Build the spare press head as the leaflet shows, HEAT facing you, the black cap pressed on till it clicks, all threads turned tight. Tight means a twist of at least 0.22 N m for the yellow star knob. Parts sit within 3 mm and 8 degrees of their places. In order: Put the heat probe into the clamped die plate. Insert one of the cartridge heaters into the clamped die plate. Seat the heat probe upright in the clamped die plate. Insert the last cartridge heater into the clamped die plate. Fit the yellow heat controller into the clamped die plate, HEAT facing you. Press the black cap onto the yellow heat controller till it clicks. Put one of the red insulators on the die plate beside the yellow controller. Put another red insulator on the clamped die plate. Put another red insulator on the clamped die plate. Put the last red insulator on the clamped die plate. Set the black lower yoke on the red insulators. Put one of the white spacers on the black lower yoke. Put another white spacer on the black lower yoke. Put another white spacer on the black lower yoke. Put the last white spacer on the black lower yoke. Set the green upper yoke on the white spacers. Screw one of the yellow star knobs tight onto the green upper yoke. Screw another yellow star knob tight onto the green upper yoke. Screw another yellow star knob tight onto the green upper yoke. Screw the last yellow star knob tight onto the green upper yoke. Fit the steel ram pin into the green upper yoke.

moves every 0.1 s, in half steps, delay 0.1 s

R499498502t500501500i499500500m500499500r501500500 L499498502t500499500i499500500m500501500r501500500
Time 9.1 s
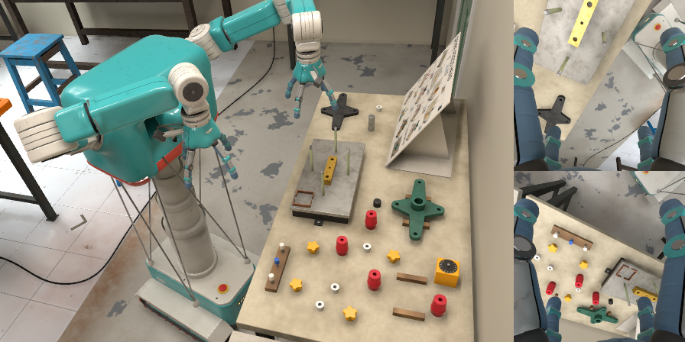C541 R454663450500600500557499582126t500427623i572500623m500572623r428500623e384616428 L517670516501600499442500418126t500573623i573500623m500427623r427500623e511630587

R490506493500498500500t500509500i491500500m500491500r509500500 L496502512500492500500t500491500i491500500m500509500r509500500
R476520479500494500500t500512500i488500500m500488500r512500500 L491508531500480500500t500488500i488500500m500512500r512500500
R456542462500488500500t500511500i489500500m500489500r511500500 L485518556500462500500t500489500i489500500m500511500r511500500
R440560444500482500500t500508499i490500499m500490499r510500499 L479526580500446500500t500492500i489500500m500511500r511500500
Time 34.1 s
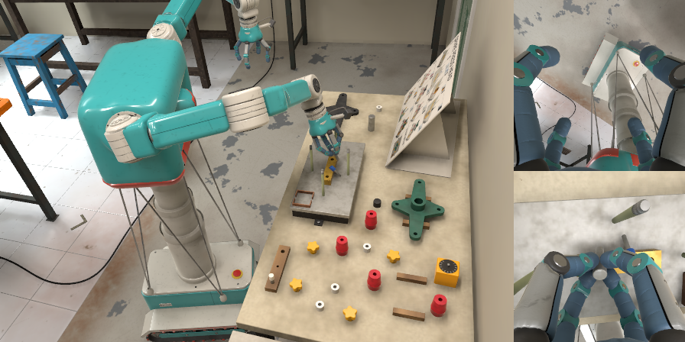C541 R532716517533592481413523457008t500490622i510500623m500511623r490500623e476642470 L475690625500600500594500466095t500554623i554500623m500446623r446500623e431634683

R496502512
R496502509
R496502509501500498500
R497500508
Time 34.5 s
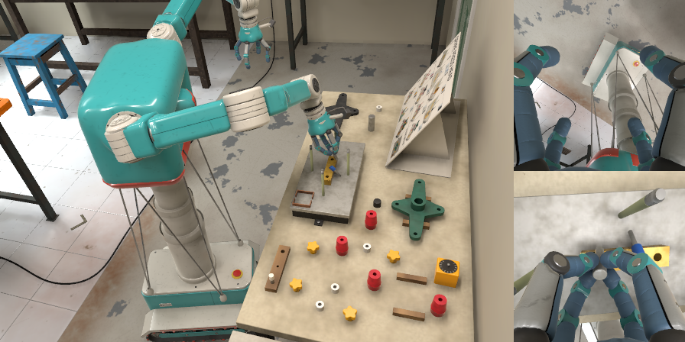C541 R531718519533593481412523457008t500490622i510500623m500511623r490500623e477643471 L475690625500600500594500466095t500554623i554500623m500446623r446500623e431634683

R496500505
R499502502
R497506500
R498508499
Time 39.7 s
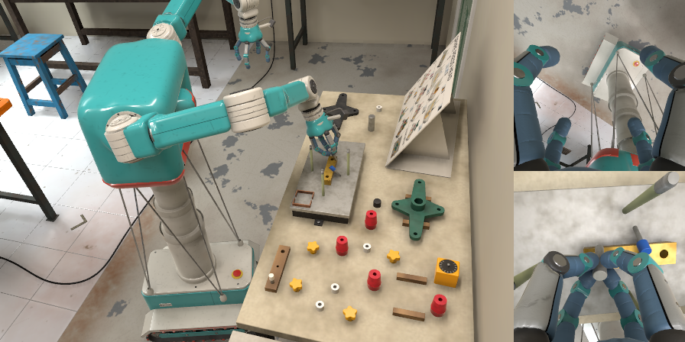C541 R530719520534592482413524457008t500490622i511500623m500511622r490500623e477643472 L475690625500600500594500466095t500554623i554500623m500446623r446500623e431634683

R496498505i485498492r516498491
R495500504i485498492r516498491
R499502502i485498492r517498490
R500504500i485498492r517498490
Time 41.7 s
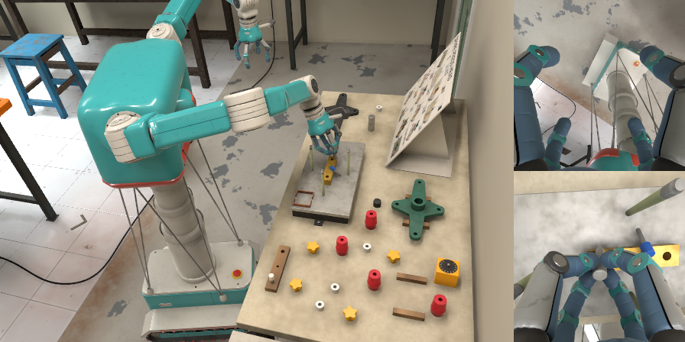C541 R531719521534592482413524457008t500490622i511500623m500511622r490500623e477644473 L475690625500600500594500466095t500554623i554500623m500446623r446500623e431634683

R498500496i485498492r516498491
Ri485498492r516498491
R501504496i485498492r516498491
Ri485498491m501484491r516498490
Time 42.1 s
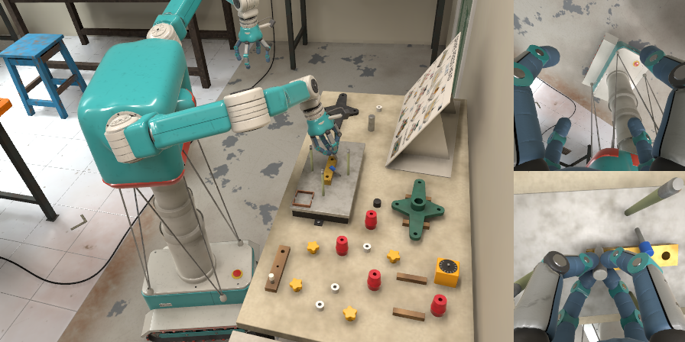C541 R531719521534592482413524457008t500490622i511500623m500511622r490500623e477644472 L475690625500600500594500466095t500554623i554500623m500446623r446500623e431634683

Ri485498491m501484491r516498490
R501506496i485498492m501484491r516498491
R499504494i485498492m501484491r516498491
R499502494i485498492m501484491r516498491
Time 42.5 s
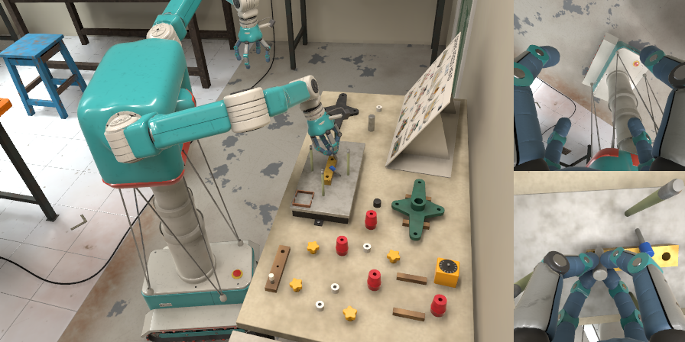C541 R531719521534592482413524457008t500490622i511500623m500511622r490500622e477644472 L475690625500600500594500466095t500554623i554500623m500446623r446500623e431634683

Ri485498491m501484491r516498491
Ri484498491m501484491r516498491
R500504497i484498491m501484491r516498491
R502506497i485498491m501484491r516498491
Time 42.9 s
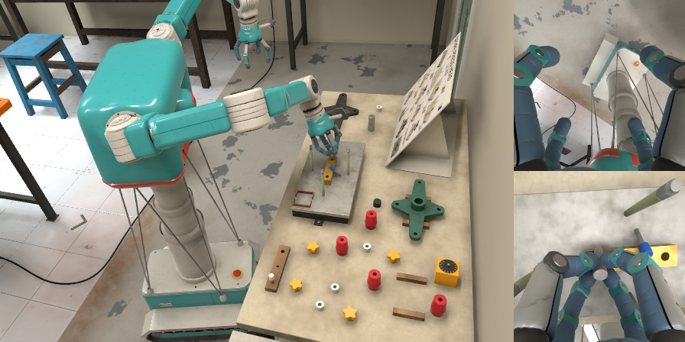C541 R531719521534592482413524457008t500490622i511500623m500511622r490500622e477644472 L475690625500600500594500466095t500554623i554500623m500446623r446500623e431634683

R501506496i485498491m501484491r516498491
R498504493i484498491m501484491r516498491
R496502495i485498492m501484491r516498491
R501504496i485498492m501484491r516498491
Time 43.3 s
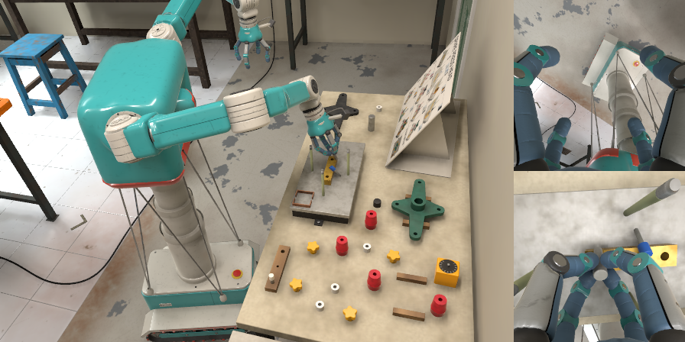C541 R531719520534592482413524457008t500490622i511500623m500511622r490500622e477644472 L475690625500600500594500466095t500554623i554500623m500446623r446500623e431634683

Ri484498491m501484491r516498491
Ri484498491m501484491r516498491
R500506497i484498491m501484491r516498491
Ri485498492m501484491r516498491
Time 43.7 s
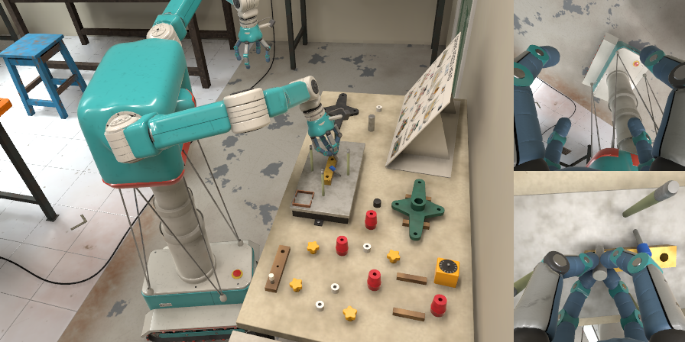C541 R531719520534592482413524457008t500490622i511500623m500511622r490500623e477644472 L475690625500600500594500466095t500554623i554500623m500446623r446500623e431634683

R500502500i485498492m501484491r516498491
R500500500i485498492m501484491r516498491
R498502499i485498491m501484491r516498490
R500504497i484498491m501484491r516498490
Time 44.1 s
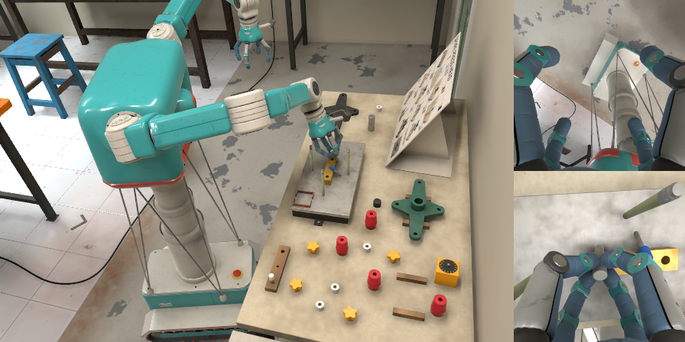C541 R532720520534592482413524457008t500490622i511500623m500511623r489500623e477645472 L475690625500600500594500466095t500554623i554500623m500446623r446500623e431634683

R501504498i484498491m501484491r516498490
R501504498i485498492m501484491r516498491
R500504500503500500500i485498492m501484491r516498491
R500504500i485498492m501484491r516498491
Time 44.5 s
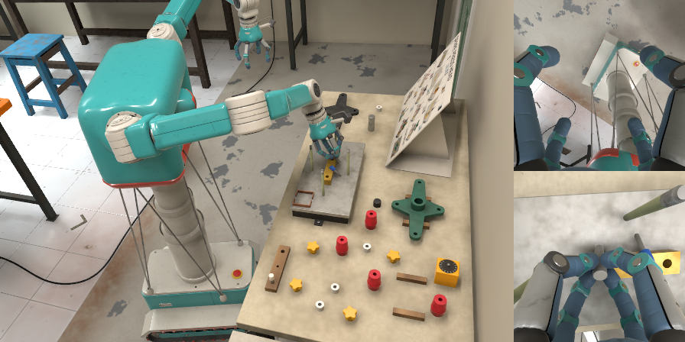C541 R532722520534592482413524457008t500490622i511500623m500511623r490500623e477645472 L475690625500600500594500466095t500554623i554500623m500446623r446500623e431634683

R501504498i484498492m501484491r516498491
Ri484498491m501484491r516498490
R498502499i484498491m501484491r516498490
R500502497i484498491m501484491r516498490
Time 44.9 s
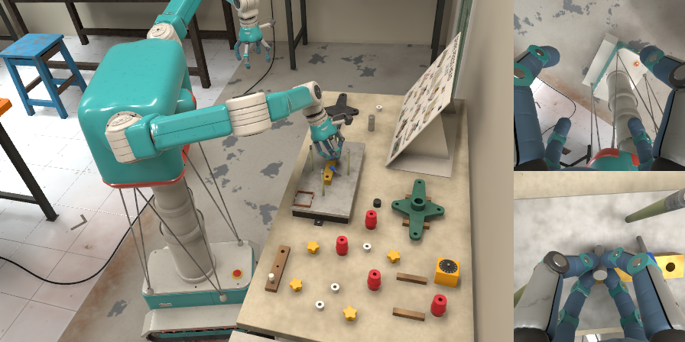C541 R533723519534592483413524458008t500490622i511500623m500511623r490500623e477646472 L475690625500600500594500466095t500554623i554500623m500446623r446500623e431634683

R501504498502500501500i484498491m501484491r516498491
R501504498i484498491m501484491r516498491
Ri484498491m501484491r516498491
R500500500i484498491m501484491r516498490
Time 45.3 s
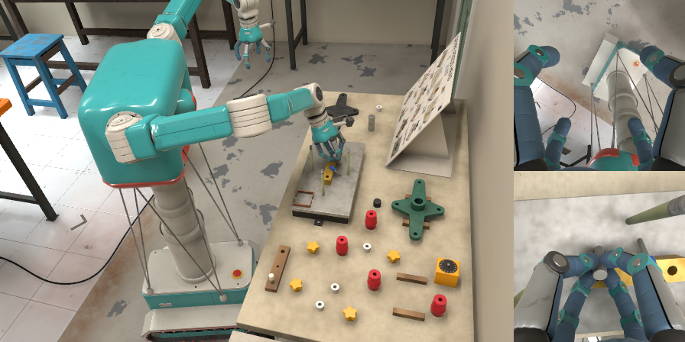C541 R534724519534593483413524458008t500490622i511500623m500511623r490500623e478647471 L475690625500600500594500466095t500554623i554500623m500446623r446500623e431634683

R500502500i484498491m501484491r516498490
R501504498502500501500i484498491m501484491r516498490
Ri484498491m501484491r516498491
R500504497502500501500i484498491m501484491r516498491
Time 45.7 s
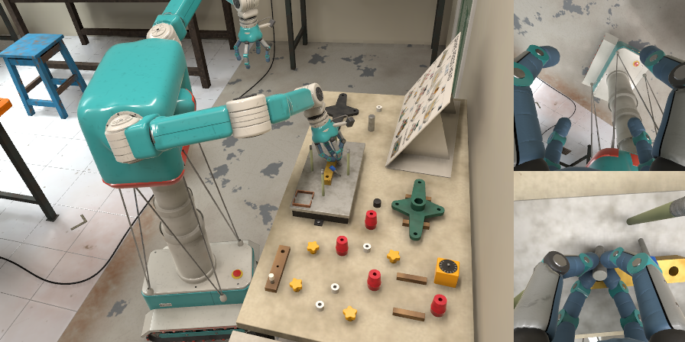C541 R534724519534593484413524458008t500490622i510500623m500511623r490500623e478648471 L475690625500600500594500466095t500554623i554500623m500446623r446500623e431634683

R501506498i484498491m501484491r516498491
R502506497502500501500i484498491m501484491r516498491
Ri485498491m501484491r516498491
R501504496i485498491m501484490r516498490
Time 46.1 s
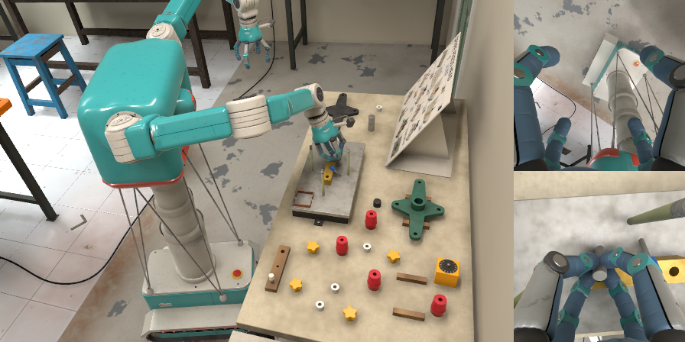C541 R534724519533593485413524458008t500490622i510500623m500511623r490500623e478648471 L474690625500600500594500466095t500554623i554500623m500446623r446500623e431634683

Ri485498491m501484490r516498490
R501504498i485498491m501484490r516498490
R500498500i485498492m501484491r516498491
Ri485498492m501484491r516498491
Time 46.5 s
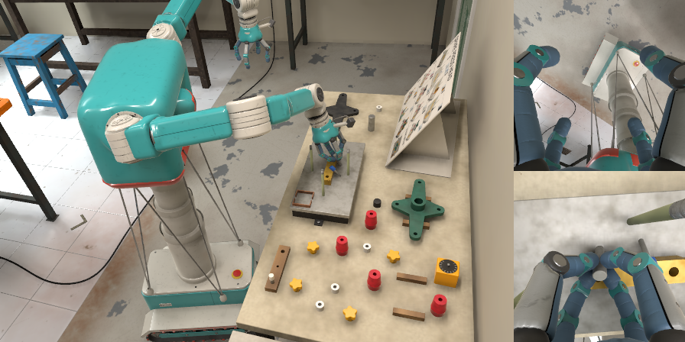C541 R534724519533593485412524458008t500490622i510500622m500511622r490500623e478648471 L475690625500600500594500466095t500554623i554500623m500446623r446500623e431634683

Ri485498492m501484491r516498491
Ri484498491m501484491r516498490
Ri484498491m501484491r516498490
R500498500498500499500i484498491m501484491r516498490
R500496500494500498500i484498492m501484491r516498491
R500496500494500498500i484498491m501484491r516498491
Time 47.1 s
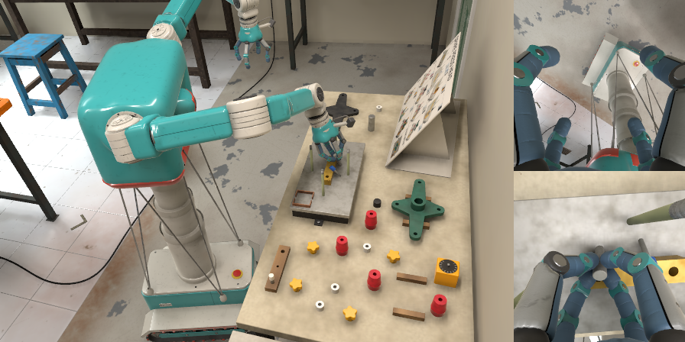C541 R534724519533593484413524458008t500490622i511500623m500511623r490500623e478648472 L475690625500600500594500466095t500554623i554500623m500446623r446500623e431634683

R500502500i484498491m501484491r516498491
R498504499498500499500i484498491m501484491r516498491
Ri484498491m501484491r516498491
Ri484498491m501484491r516498490
